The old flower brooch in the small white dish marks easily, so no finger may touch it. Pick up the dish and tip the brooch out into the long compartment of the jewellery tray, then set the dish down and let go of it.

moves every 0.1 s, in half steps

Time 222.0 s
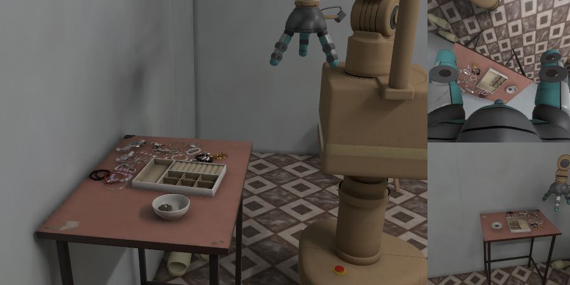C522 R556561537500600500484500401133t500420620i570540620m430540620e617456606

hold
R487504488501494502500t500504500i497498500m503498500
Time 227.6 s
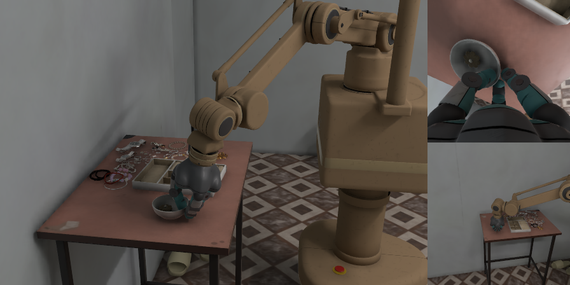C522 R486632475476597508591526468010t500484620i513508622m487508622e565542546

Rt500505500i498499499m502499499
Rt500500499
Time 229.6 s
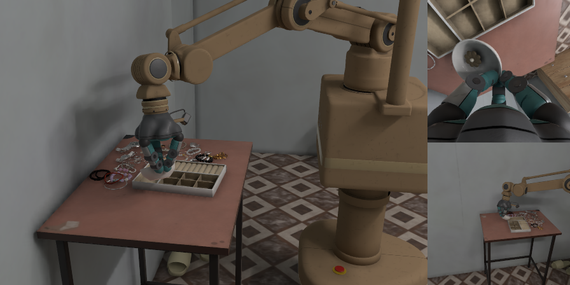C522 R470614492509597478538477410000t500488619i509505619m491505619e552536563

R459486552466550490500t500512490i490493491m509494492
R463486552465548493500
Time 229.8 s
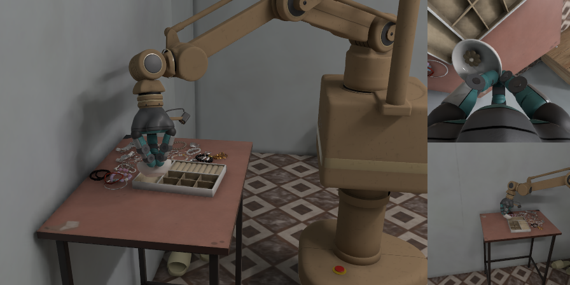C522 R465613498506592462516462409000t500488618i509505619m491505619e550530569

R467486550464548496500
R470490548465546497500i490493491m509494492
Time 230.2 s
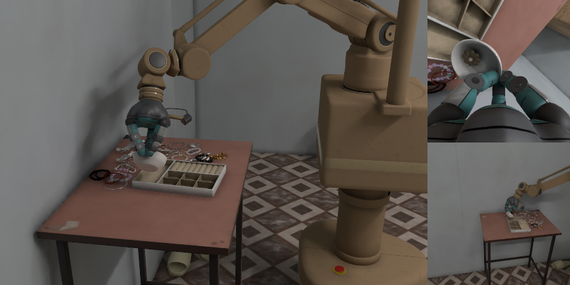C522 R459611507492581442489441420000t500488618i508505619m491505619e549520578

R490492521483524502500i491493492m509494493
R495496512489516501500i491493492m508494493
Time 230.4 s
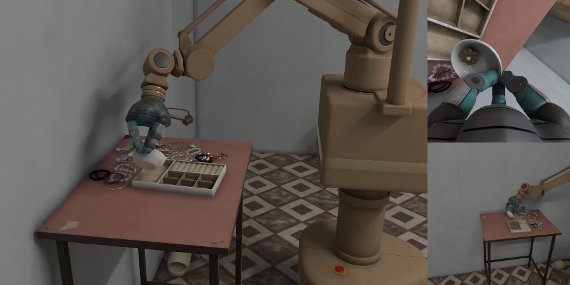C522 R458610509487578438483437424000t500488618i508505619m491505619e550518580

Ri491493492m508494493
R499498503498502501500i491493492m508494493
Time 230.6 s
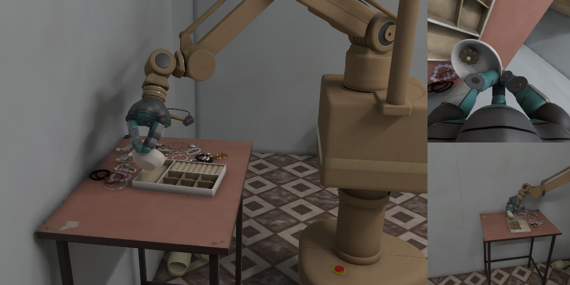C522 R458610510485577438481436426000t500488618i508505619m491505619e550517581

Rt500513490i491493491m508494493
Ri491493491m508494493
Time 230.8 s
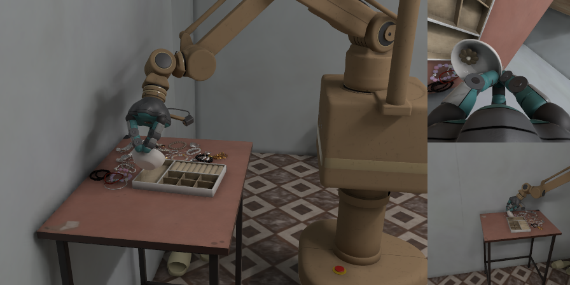C522 R458610510485576437482436426000t500488618i509505619m491505619e550517581

R501498502498500501500i491493491m508494493
R502500508490500503500i491492491m508494493
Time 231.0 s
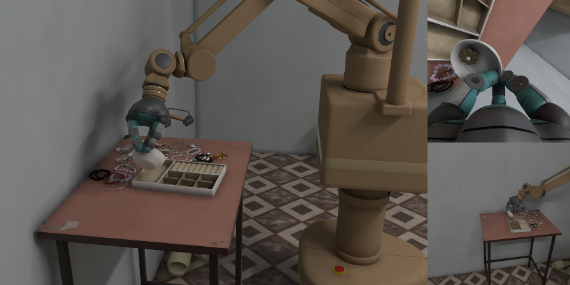C522 R458610510485576436482435427000t500488618i509505619m491505619e550517581

R502502517478498504500i491492492m507494493
R503506528464496504500i491492492m507494494
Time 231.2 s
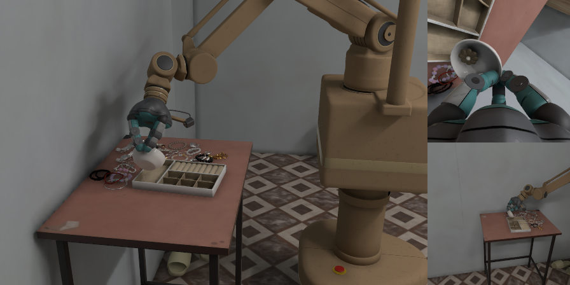C522 R458610512484569430484428433000t500488618i509505619m491505619e549517582

R504510534454496507500i491492492m507494494
R504512540449496510500i491492492m507494494
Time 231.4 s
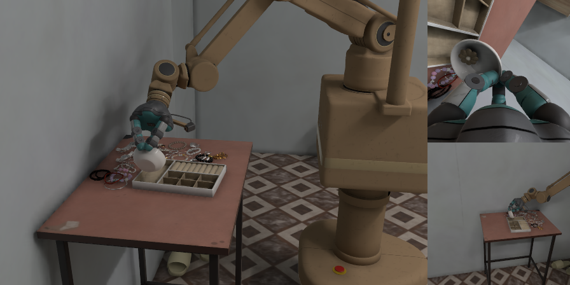C522 R458612515483556419487417446000t500488618i509505619m491505619e547519586

R506512539449496510500i492492492m507494494
R506510535455496509500i492492492m507494494
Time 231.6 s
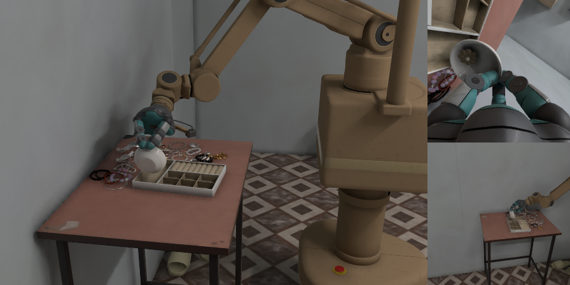C522 R459613519482540410491408461000t500488618i508505619m491505619e544524589

R506506530462498508500i492492492m507494494
R506502526468498507500i492492492m507494494
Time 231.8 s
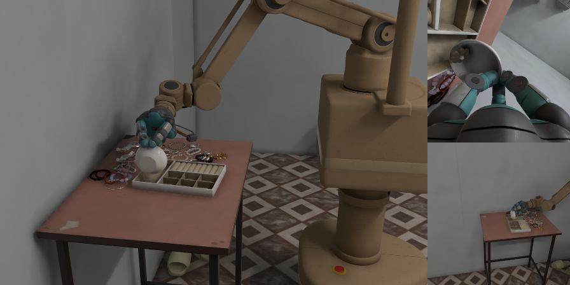C522 R460613522481528406494404473000t500488618i509505619m491505619e541528591

R506500521472498507500i492492492m507494494
R504500518476500505500i492492492m507494494
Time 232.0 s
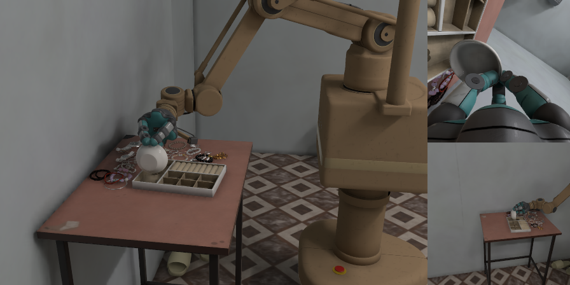C522 R460613524481518404496402482000t500488618i509505619m491505619e540532593

R504502518476500505500i492492492m507494494
R503500514478500504500t501514489i492492492m507494494
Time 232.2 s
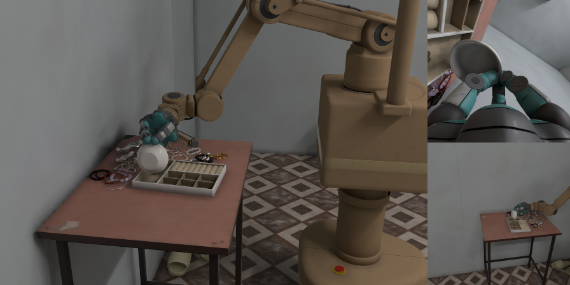C522 R461614526481510402498400490000t500488618i509505619m491505619e538535594

R503500510480500505500i492492492m507494494
R503500505484500504500i492492492m507494494
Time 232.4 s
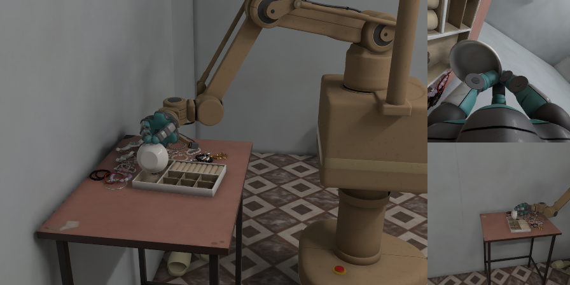C522 R461613527480505402499400495000t500489618i509505619m491505619e538538594

R502500504487500502500i492492492m507494494
Ri492492492m506494494
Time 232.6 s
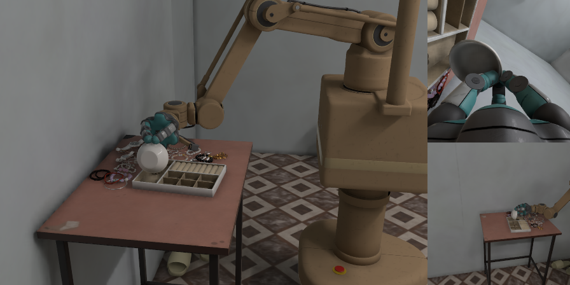C522 R461614527480500402500400500000t500489618i509505619m491505619e537541595

Rt501514489i492492492m506494494
Rt501514489i492492492m506494494
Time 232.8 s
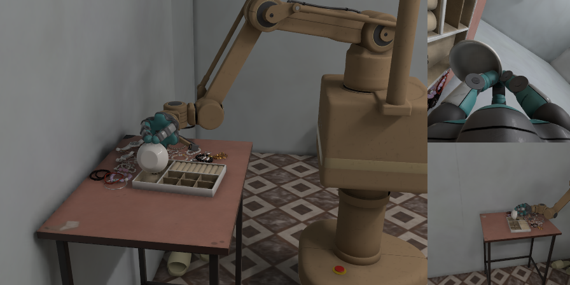C522 R461614527480499402500400501000t500489618i509505619m491505619e537541595

Rt501514489i492492492m506494494
R502498499501498502500t501514489i492492493m506494495
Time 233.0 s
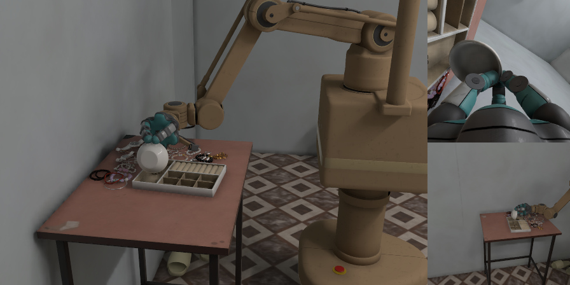C522 R461614527480499402500400501000t500489618i509505619m491505619e537541595

R500492491511490499500t501514489i493492493m506494495
R499484480524482495500t501514489i492491492m506494495
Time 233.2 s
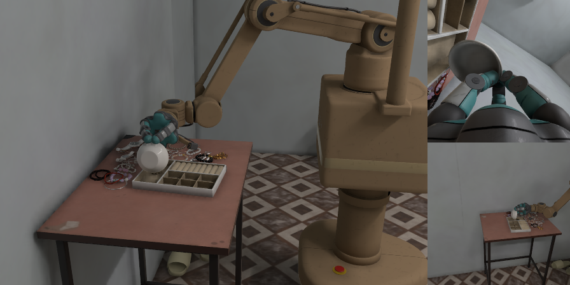C522 R461613526483502401500400498000t500489618i509505619m491505619e537540595

R503472465539472494500t501514489i492491492m506494495
R508466453551464495500i492491492m506494494
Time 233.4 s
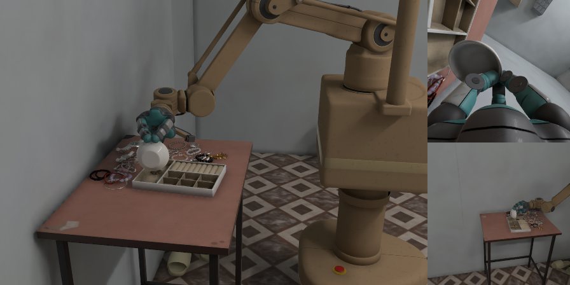C522 R461611523493515401498401485000t500489618i509505619m491505619e538535594

R513476446556460496500i493491492m506494494
R519490439556460501500i493491492m506494494
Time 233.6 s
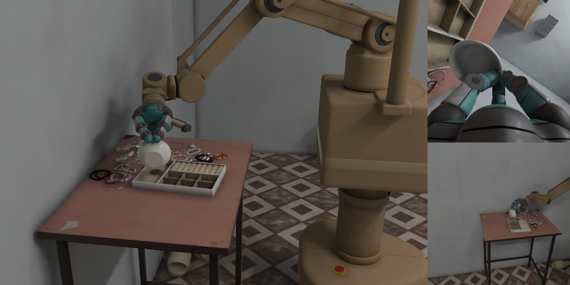C522 R462608518507534406500406466000t500489618i509505619m491505619e541531591

R523500435556460505500t501514488i493491492m506494495
R526506431555462511500t501514488i493491492m506494495
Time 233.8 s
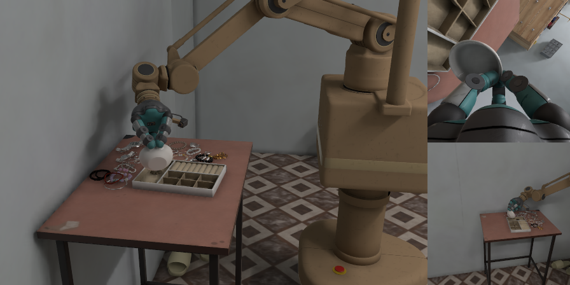C522 R465609509522557420510418444000t500489618i509505619m491505619e542531586

R530510429553460516500t501514488i493491492m506494495
R534512429551460521500t501514489i493491493m506494495
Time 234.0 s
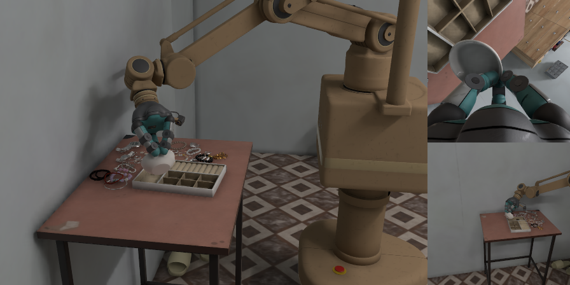C522 R468610502528571436524430432000t500489617i509505619m491505619e544533580

R538512429550460524500t501514489i493491493m505494495
R541514430547460528500t501514488i493491492m505494495
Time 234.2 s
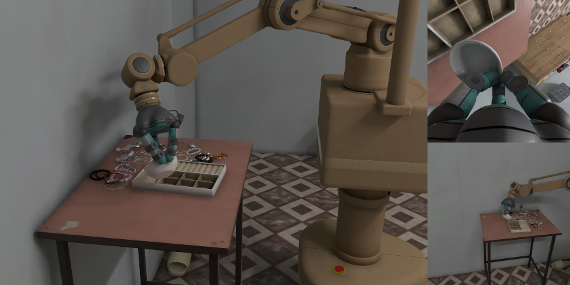C522 R472612495530584454540446426000t500489618i509505619m491505619e546537572

R543516434543458532500t501515488i493491492m505494495
R542516437540456536500t501515488i493491492m505494495
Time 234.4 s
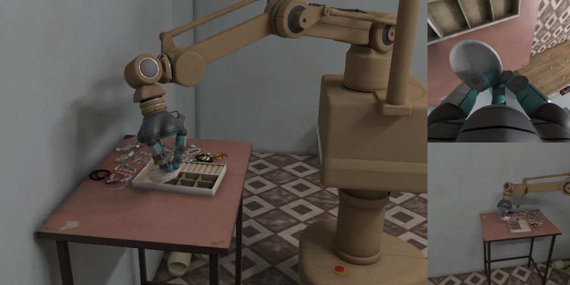C522 R476613488525593472556462426000t500489618i509505619m491505619e549541565

R542518441539456538500t501514488i493491493m505494495
R538522447536456540500t501515488i493491493m505494495
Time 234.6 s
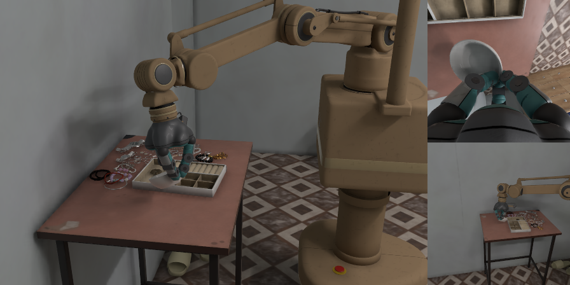C522 R480615483516598489571481432000t500489617i509505619m491505619e553545558

R538528454530456543500t501515488i493491493m505494496
R534534461526454543500t501515488i493491492m505494495
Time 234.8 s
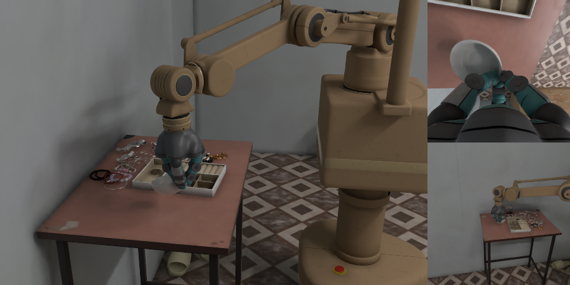C522 R483618478502600501583499444000t500489618i509505619m491505619e558545553

R527546473520458539500t501515488i493491492m505494495
R519558484514464533500t501515488i493491492m505494495
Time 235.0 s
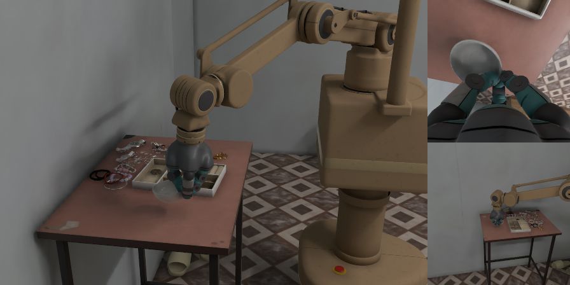C522 R486623476489599507589513457000t500489618i509505619m491505619e562542549

R511552495507478519500t501515488i493491493m505494496
R505536497502490508500t501515488i493491493m505494496
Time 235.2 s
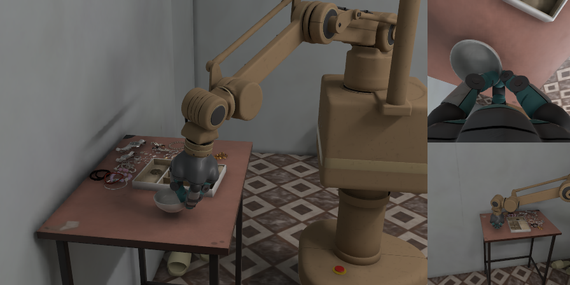C522 R486628475483598508591519463000t500489618i509505619m491505619e564542547

R500522500t501515488i493491493m505494496
R500514500t501515488i493491492m505494495
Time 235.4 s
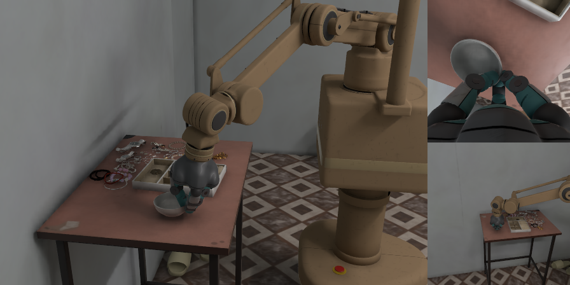C522 R486630475482598508591519464000t500489618i509505619m491505619e564543547

Rt501515488i493491492m505494495
Ri493491492m505494495
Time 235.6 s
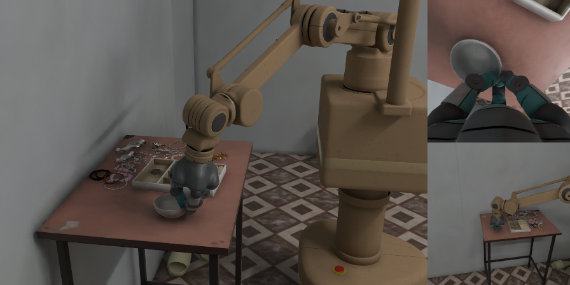C522 R486631475482598508591519464000t500489618i509505619m491505619e564544547

Rt501515488i493491493m504495496
Rt501515488i493491493m504495496
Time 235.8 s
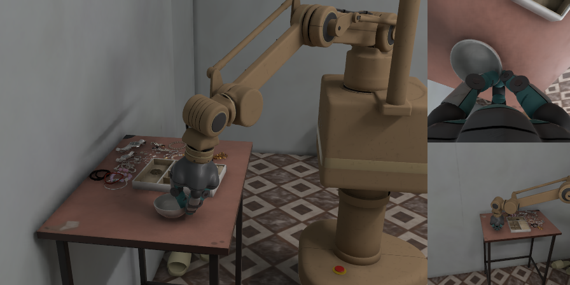C522 R486631475482598508591519464000t500489618i509505619m491505619e564544547

Rt501511491i494494495m503496497
Rt500504497i498498498m501498499
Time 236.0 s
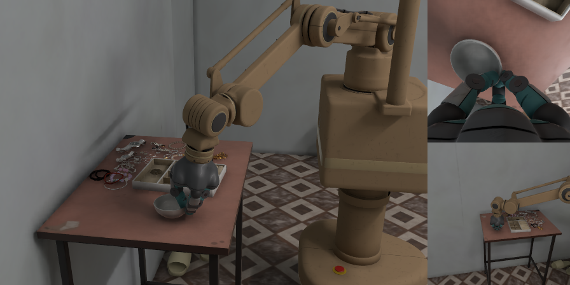C522 R486631475482598508591519463001t500489618i509505619m491505619e564544547

Rt500499500i501500499m500500499
R500496500i502501498m499501498
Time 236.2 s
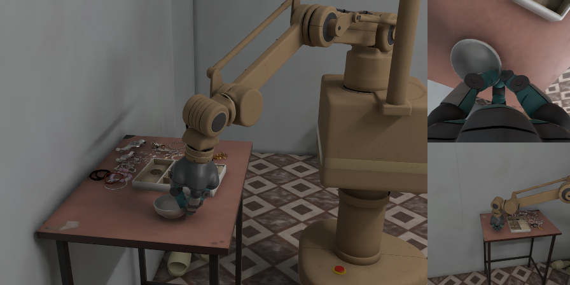C522 R486631475482598508591519463003t500487619i510506619m490506619e564544547

Ri503502498m497502497
Rt500500499i502501497
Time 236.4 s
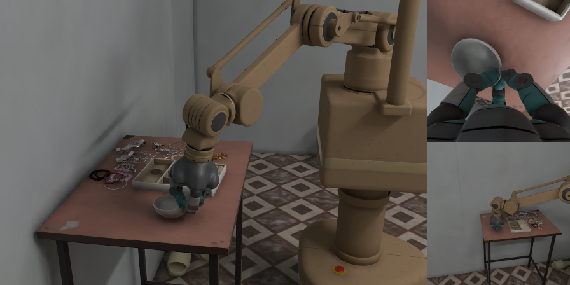C522 R486631475482598508591519463006t500486619i512507618m489506618e564544547

R503496501t500498499i504502498m496502498
R503480501t500490500i509505500m491505500
